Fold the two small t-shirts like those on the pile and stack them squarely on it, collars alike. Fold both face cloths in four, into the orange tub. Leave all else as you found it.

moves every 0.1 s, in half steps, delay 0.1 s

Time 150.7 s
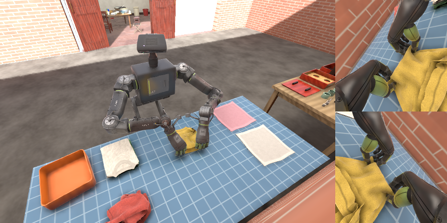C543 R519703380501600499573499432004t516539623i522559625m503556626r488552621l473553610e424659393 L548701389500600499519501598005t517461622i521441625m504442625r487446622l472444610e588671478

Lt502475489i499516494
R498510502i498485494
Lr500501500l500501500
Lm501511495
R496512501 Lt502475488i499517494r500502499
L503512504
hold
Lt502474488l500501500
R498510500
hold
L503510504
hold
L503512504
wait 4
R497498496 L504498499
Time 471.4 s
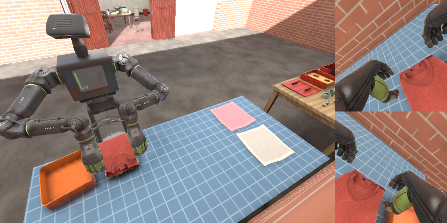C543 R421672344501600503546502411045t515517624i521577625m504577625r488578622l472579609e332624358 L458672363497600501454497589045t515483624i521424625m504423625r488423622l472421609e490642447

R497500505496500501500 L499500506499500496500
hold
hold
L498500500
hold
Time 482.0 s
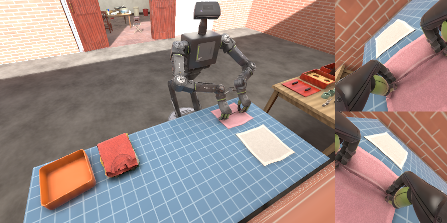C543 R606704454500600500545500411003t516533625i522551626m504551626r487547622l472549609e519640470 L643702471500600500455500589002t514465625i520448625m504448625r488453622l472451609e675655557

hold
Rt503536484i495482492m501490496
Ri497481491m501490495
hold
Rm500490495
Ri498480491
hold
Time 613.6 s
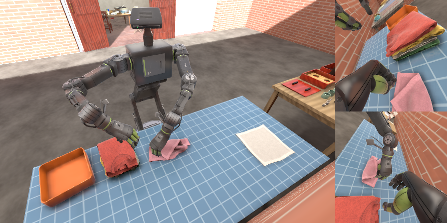C543 R453651359501600501600499501050t515514624i521579626m504579625r488580621l472582610e382613412 L485688371500600500573500569000t514456623i522449626m503450625r487449622l473447609e532628454

R507500507 L507500507t500501500 B501498500
R510500511 L512500510 B501495500
R512502512 L512502512 B502492500
R512502514 L512502514m501500499 B502490500
R517500515 L517500515m501501499 B503489500
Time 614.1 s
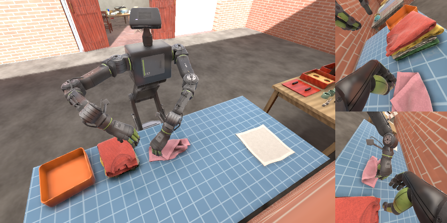C543 R453651360501600500600499501050t515514624i521579626m504579625r488580621l472582610e379613410 L485688371500600500573500569000t513457623i522450626m503449626r487449622l473447609e535628453

R521500519 L521500519i500501500 B503488500
R524500520 L522500521m500501500 B503487500
R524500522 L524500522 B503486500
R524500522 L524500522t501499499 B504485500
R524500522 L526502522 B504485500
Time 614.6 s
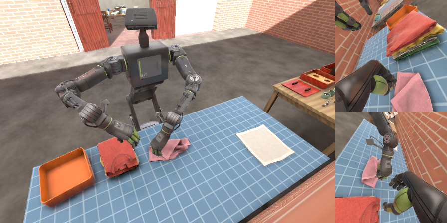C543 R454651360501600500600499501050t515514624i521579626m504579625r488580621l472582610e374613405 L486688371500600500573500569000t513457623i522450625m504450626r487449622l473447609e540628451

R526500522 L526502522 B504485500
R526500522 L524500522 B503485500
R524500522 L522500523 B503485500
R520502521 L520500521m500501499 B503486500
R519500519 L519500517 B503488499
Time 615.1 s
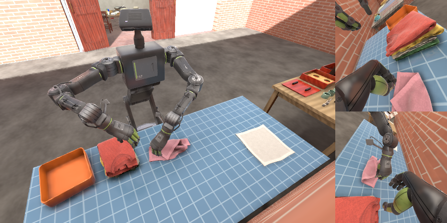C543 R453651360501600500600499501050t515514624i521579626m504579625r488580621l472582610e369614399 L485688371500600500573500569000t513458622i522451625m504450625r487449622l473447609e542627450

R519500517 L519500515 B503490500
R517500515 L516500513 B502491500
R512500512 L514500512 B501493500
R508500509 L508500509e509492503 B501495500
L503500508 B501497500
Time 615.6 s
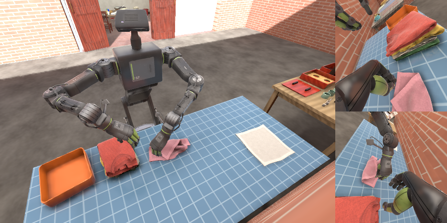C543 R453651360501600501600499501050t515514624i521579626m504579625r488580621l472582610e367614396 L485688371500600500573500569000t513458622i522451625m503450625r487449622l473447609e543627449

hold
hold
hold
L496504503t501500500i500498500r500499500l500499500
L494508501t500507501i501492502m500494501r500493501l499493501
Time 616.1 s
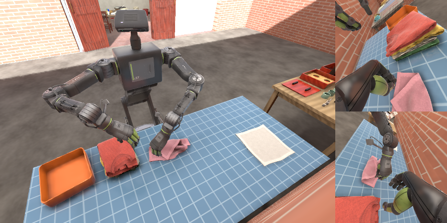C543 R454651359501600501600499501050t515514624i521579626m504579625r488580621l472582610e367614395 L485688371500600500573500569000t513458622i522451625m503450625r487449622l473447609e542626449

L494512499t500517502i502483502m500483503r500483501l499488501
L494510499t501521501i502477501m500481501r500480501l499483500
L492510499t501515500i500483500m501488499r500487499l500487499
L492510499i498489499m501493498r500494499l500490499
L492510499i498497499r500498499l501495500
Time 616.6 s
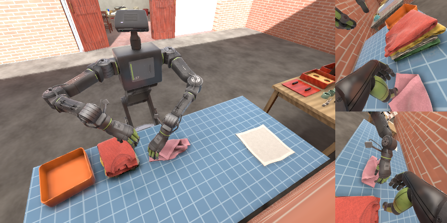C543 R453651359501600501600499501050t515514624i521579626m504579625r488580621l472582610e367614395 L483691370500600500573500569034t514479623i523428627m504431625r487429622l472428609e540628448

L494510501m500497500
L494510501
L494510501t501499501
L494514501i499501499
L494518501
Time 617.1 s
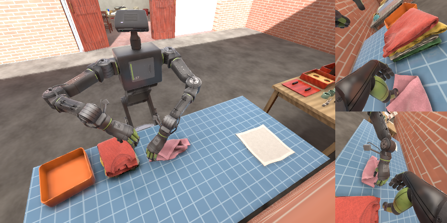C543 R453651359501600501600499501050t515514624i521579626m504579625r488580621l472582610e367614395 L481694369500600500573500569036t515479624i521428626m504428625r487428622l473425610e538630447

L496520501
L496520501
L496520501
L496516501
L496510503498500500500
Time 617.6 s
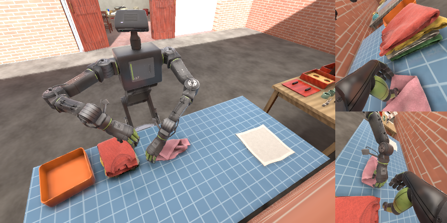C543 R453651359501600501600499501050t515514624i521579626m504579625r488580621l472582610e367614395 L480699369500600500573500569035t515478624i521428625m504428625r487428622l473425610e536633447

hold
hold
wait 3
L500500500
hold
L498500502
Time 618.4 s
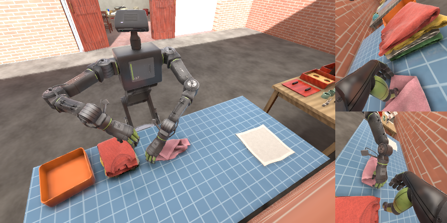C543 R453651359501600501600499501050t515514624i521579626m504579625r488580621l472582610e367614395 L480700369500600500573500569035t515478624i521428625m504428625r487428622l473425610e536633447

hold
hold
L500502502
L500508502
L500514502
L502516502
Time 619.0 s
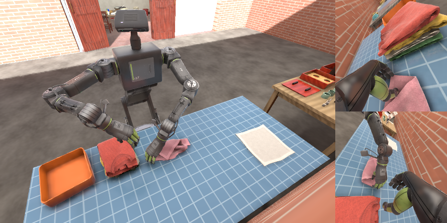C543 R453651359501600501600499501050t515514624i521579626m504579625r488580621l472582610e367614395 L479701369500600500573500569035t515478624i521428625m504428625r487428622l473425610e535634447

L502514502
L502512502
hold
Li500499501
hold
L503510504t499499500
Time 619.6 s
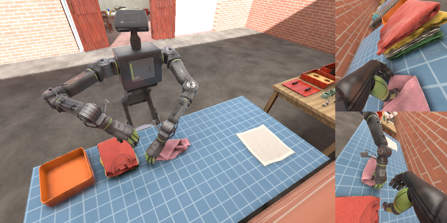C543 R453651359501600500600499501050t515514624i521579626m504579625r488580621l472582610e367614395 L479702369500600499573501569035t515479624i521429625m504429625r487428622l473425610e534635447

L503508504i501498501
Lt499498500
Lm499499501
Li500498500
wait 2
Lt500495500i500505500m500505500r500505500l500503500
L505508505
L505508507t500495500i500506500m501506500r500505500l500503500
L506510509t500495500i500506500m500505500r500505500l500504500
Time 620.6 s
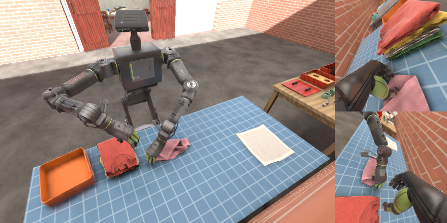C543 R453651359501600501600499501050t515514624i521579626m504579625r488580621l472582610e367614395 L480702369500600499573501569026t515475625i521433626m504433625r487433622l473428610e535635447

L505508507t500495500i500506500m500505500r500505500l500505500
L505508507502500498500t500495500i500506500m500505500r500505500
L505510507t500495500i500507500m500505500r500505500l500506500
L506510509t500494500i500507500m500505500r500505500l500506500
L508508509t501494500i500507500m500505500r500505500l500506500
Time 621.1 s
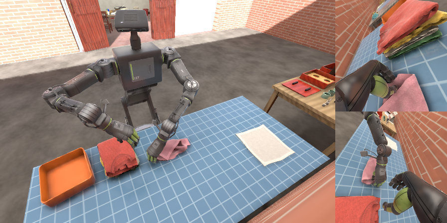C543 R453651359501600501600499501050t515514624i521579626m504579625r488580621l472582610e367614395 L481702370500600500572500569012t514469625i521442626m504441625r487440622l473436610e536635448

L508510509t501494499i500508499m500505500r500505500l500506499
L505510507t501493500i500508499m500505500r500505500l500506499
L505508507i500507498m500505500r500505500l500506500
L505508507t500497500m500505500r500505500
L505510507t500499499i499503499m500507499r500505500l500505500
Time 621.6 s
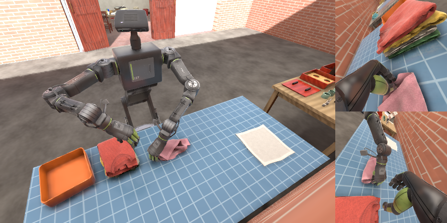C543 R453651359501600501600499501050t515514624i521579626m504579625r488580621l472582610e367614395 L481702370500600500573500569003t515465626i522448626m504446626r487448622l473445609e537635448

Lt501490497i499505498m500503498r500505500l500506500
Lt502477493i499511496m501505497
Lt504466486i498516493m501507495
Lt505464483i498519491m501510495
hold
Lm501510495
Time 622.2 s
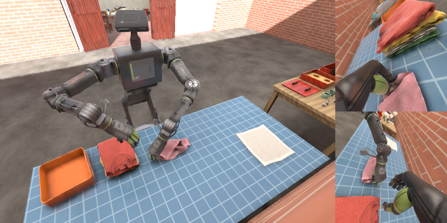C543 R453651359501600500600499501050t515514624i521579626m504579625r488580621l472582610e367614395 L482702371500600500573500569001t514463625i520448626m503446626r487453622l473451609e538635448

hold
L505502503
L509488505t505465483m501511495
L513474504
L513466504
L515466506500498502500
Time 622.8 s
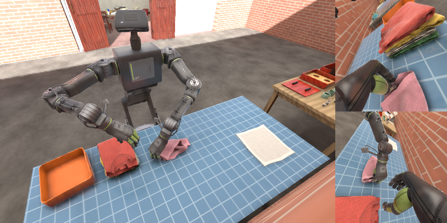C543 R453651359501600501600499501050t515514624i521579626m504579625r488580621l472582610e367614395 L484697371501600500573500569001t514463625i520447626m503446626r487453622l473451609e540632449

L513466504
L513466504
L513468504
L511476502
L505488503
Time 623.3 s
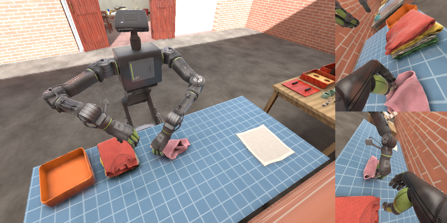C543 R453651359501600501600499501050t515514624i521579626m504579625r488580621l472582610e367614395 L487689372500600500572500569001t514463625i520447626m503446626r487453622l473451609e544628451

hold
hold
hold
R503504506500498498500 L507486505500498500500
R507510507499496496500 L513472508500496500500e517472505
R510512509499496494500 L516462510500494500500e519466505
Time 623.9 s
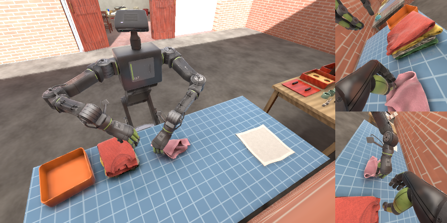C543 R454652360502600500600498502050t515514624i521579626m504579625r488580621l472582610e366615396 L489685373500600500571500570001t514463625i520447626m503446626r487453622l473451609e546625451

R510510509499496494500 L516460510500492500500e520474509
R512510508499496494500 L518458509500492500500
R514510510501496492500 L520458511500492500500
R516508512501496492500 L522456512500490500500
R516508510501498492500 L524454512500490500500
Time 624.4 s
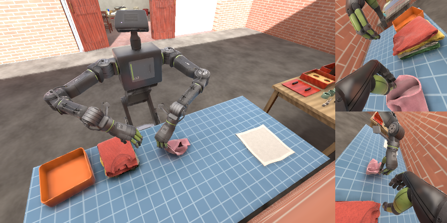C543 R458654362509600501599491506050t515514624i521579626m504579625r488580621l472582610e366617396 L494674375500600500565500576001t514463625i520448626m503446626r487453622l473451609e552618455

R520510511500498490500 L525452514500490500500
R522510511500498490500 L527452514500488498500
R522508511500498490500 L527452516500488500500e523464518
R524508510500498490500 L529450515500488500500
R526508512500498490500 L531450515500486500500
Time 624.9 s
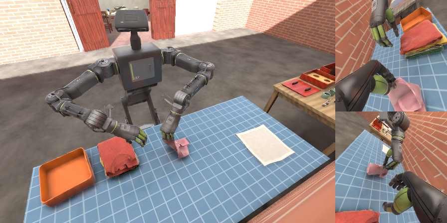C543 R464656364518598502598482507050t515514624i521579626m504579625r488580621l472582610e367620396 L501660379500600500557500582001t514463625i520448626m503446626r487453622l473451609e559609460

R526510512500498490500 L533452517500486500500
R526508512500498488500 L536450518498484500500
R524510512500498490500 L536448518498484502500
R524510512501498492500 L538450520498484502500
R524510512500498490500 L540450520496484503500
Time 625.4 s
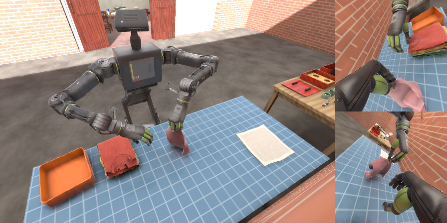C543 R471659367527596503596473509050t515514624i521579626m504579625r488580621l472582610e369624395 L510646383499600498544502590001t513463625i520448626m503446626r487453622l473451609e565603468

R524510512500498490500 L540450520494484501500e520472535
R525510514501498492500 L538452520494482501500e518472536
R525508514501498492500 L538454520496482503500e518476537
R525510514501498492500 L540454520496482503500
R524510512501498492500 L540456520494482501500
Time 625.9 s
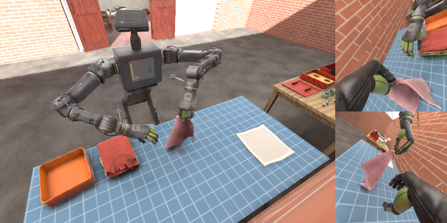C543 R478661370535594504593465511050t515514624i521579626m504579625r488580621l472582610e372628395 L521633388498600493528507596001t513463625i520448626m503446627r487453622l473451609e570596478

R524510512501498492500 L538458520494482501500
R522510512501498494500 L538460520494482501500
R522508512499498494500e512506496 L536462520492482501500
R522508512499498494500e512504496 L536464518492484501500
R520508513501498494500 L536466518492484499500
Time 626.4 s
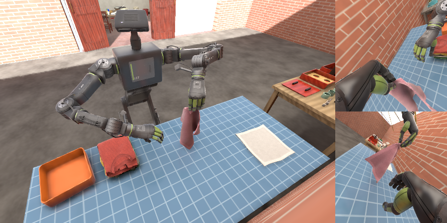C543 R485664373540591505590459513050t515514624i521579626m504579625r488580621l472582610e375631394 L531622393498599486512514598001t513462625i520448626m503446627r487453622l473451609e574593488

R520508511501500494500 L534468519492484499500
R518508511501500494500 L532470519492484499500
R518508511 L531472517492484499500
R518506511499498496500 L529472515492484499500
R516506510499498496500 L527476516492484499500
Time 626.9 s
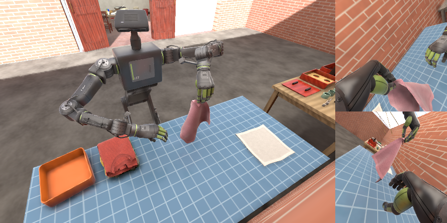C543 R491665376545589507588455513050t515514624i521579626m504579625r488580621l472582610e378634394 L541614397501598478497522597001t513462625i520448626m503445627r487453622l473451609e576592496

R514506510501500496500 L523478514492488499500e504492526
L514486510494494501500
hold
hold
hold
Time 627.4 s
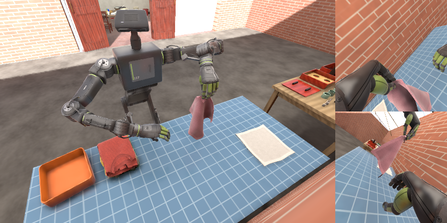C543 R493666377546588507587453513050t515514624i521579626m504579625r488580621l472582610e379635394 L544611398502597474491526596000t512462625i520448626m503445627r487453622l473451609e577591499

hold
hold
R498500500 L496500503
hold
hold
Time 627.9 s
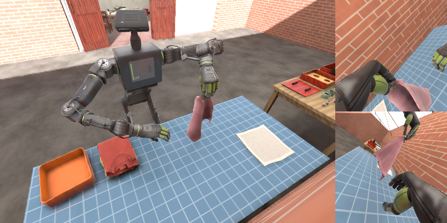C543 R492666377546588507587453513050t515514624i521579626m504579625r488580621l472582610e379635394 L544611398502597474491526596000t512462625i520448626m503445627r487453622l473451609e577591499

hold
hold
hold
hold
hold
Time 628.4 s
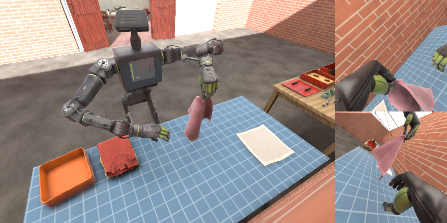C543 R492666377546588507587453513050t515514624i521579626m504579625r488580621l472582610e379635394 L544611398502597474491526596000t512462625i520448626m503445627r487453622l473451609e577591499

R498500502
hold
hold
hold
hold
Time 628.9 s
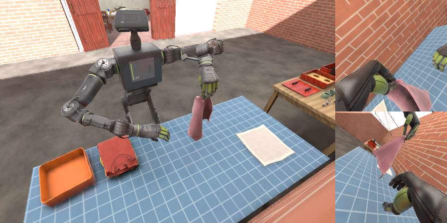C543 R492666377546588507587453513050t515514624i521579626m504579625r488580621l472582610e379635394 L544611398502597474491526596000t512462625i520448626m503445627r487453622l473451609e577591499

hold
hold
hold
hold
hold
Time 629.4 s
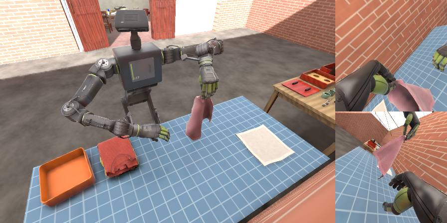C543 R492666377546588507587453513050t515514624i521579626m504579625r488580621l472582610e379635394 L544611398502597474491526596000t512462625i520448626m503445627r487453622l473451609e577591499

hold
hold
hold
hold
hold
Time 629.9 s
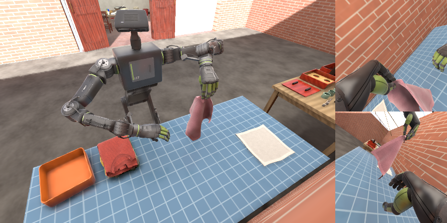C543 R492666377546588507587453513050t515514624i521579626m504579625r488580621l472582610e379635394 L544611398502597474491526596000t512462625i520448626m503445627r487453622l473451609e577591499

hold
hold
hold
hold
hold
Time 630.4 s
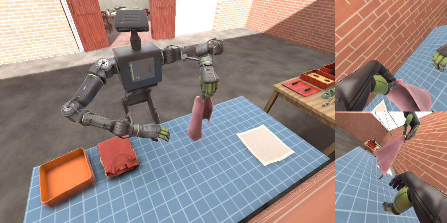C543 R492666377546588507587453513050t515514624i521579626m504579625r488580621l472582610e379635394 L544611398502597474491526596000t512462625i520448626m503445627r487453622l473451609e577591499

hold
hold
hold
hold
hold
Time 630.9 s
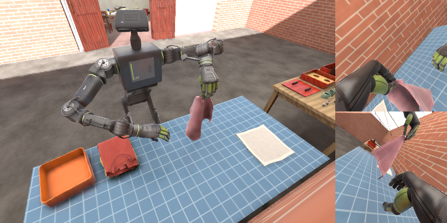C543 R492666377546588507587453513050t515514624i521579626m504579625r488580621l472582610e379635394 L544611398502597474491526596000t512462625i520448626m503445627r487453622l473451609e577591499

hold
hold
hold
hold
hold
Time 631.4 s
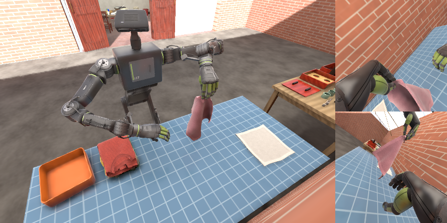C543 R492666377546588507587453513050t515514624i521579626m504579625r488580621l472582610e379635394 L544611398502597474491526596000t512462625i520448626m503445627r487453622l473451609e577591499

hold
hold
hold
hold
hold
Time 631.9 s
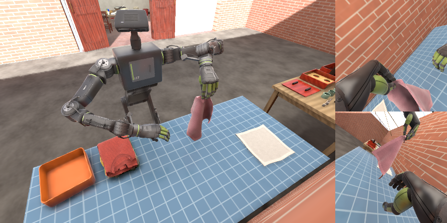C543 R492666377546588507587453513050t515514624i521579626m504579625r488580621l472582610e379635394 L544611398502597474491526596000t512462625i520448626m503445627r487453622l473451609e577591499

hold
hold
hold
hold
hold
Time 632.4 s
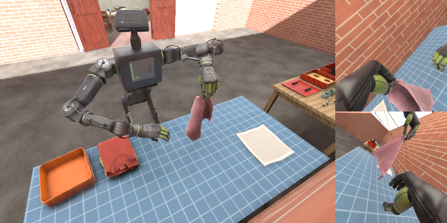C543 R492666377546588507587453513050t515514624i521579626m504579625r488580621l472582610e379635394 L544611398502597474491526596000t512462625i520448626m503445627r487453622l473451609e577591499

hold
hold
hold
hold
hold
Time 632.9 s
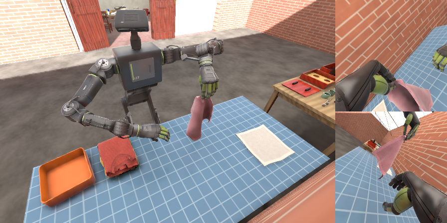C543 R492666377546588507587453513050t515514624i521579626m504579625r488580621l472582610e379635394 L544611398502597474491526596000t512462625i520448626m503445627r487453622l473451609e577591499

hold
hold
hold
hold
hold
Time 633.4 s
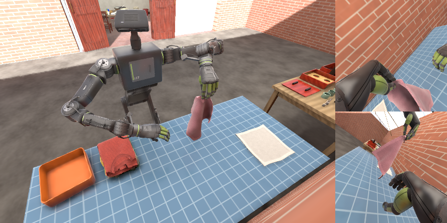C543 R492666377546588507587453513050t515514624i521579626m504579625r488580621l472582610e379635394 L544611398502597474491526596000t512462625i520448626m503445627r487453622l473451609e577591499

hold
hold
hold
hold
hold
R495492519492502503500
